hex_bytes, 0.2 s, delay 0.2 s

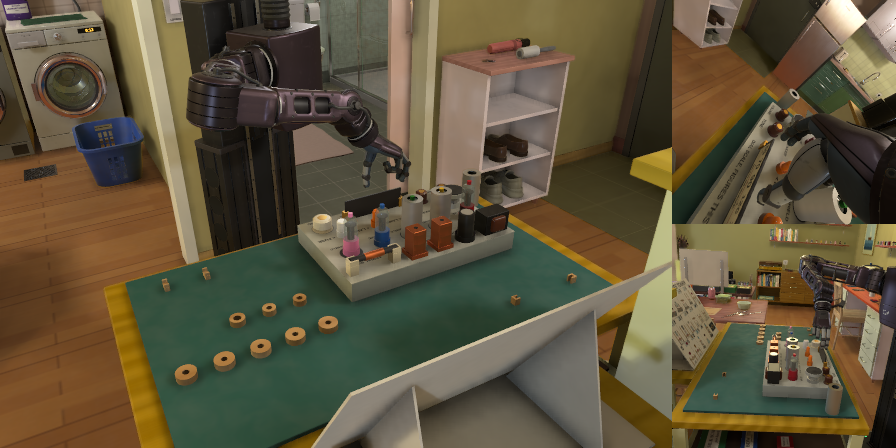R 85 507 1099, 0 100 0, 93 0 37, 66, tips 13 0 105, 20 78 105, 5 79 105, -8 34 55, -18 33 50. Base. Camera 640, -2 49 87, 100 4 0

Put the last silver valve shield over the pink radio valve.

835A5C7F98008008002DF800800800800800800800800800800800800800800800800800800
